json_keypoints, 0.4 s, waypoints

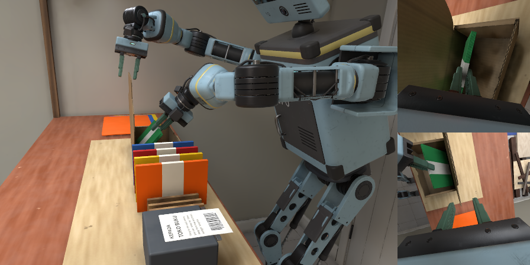R 650 -204 266, 19 24 -95, 98 1 19, 41. L 566 -64 101, 65 -26 -72, -74 0 -67, 9. Base. Camera 680 895 385, -25 -92 -29, -97 26 3
{"right": {"points": [628.0, -232.4, 380.1, 620.7, -203.8, 260.0, 680.0, -203.3, 271.7]}, "left": {"points": [487.9, -33.3, 186.6, 554.8, -64.0, 90.7, 576.6, -63.9, 110.4]}, "base": [0.0, 0.0, 0.000]}

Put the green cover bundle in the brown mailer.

{"right": {"points": [627.9, -232.4, 379.7, 620.5, -203.8, 259.6, 679.9, -203.4, 271.3]}, "left": {"points": [488.9, -33.2, 183.6, 550.2, -64.0, 82.7, 583.2, -63.7, 112.4]}, "base": [0.0, 0.2, 0.000]}
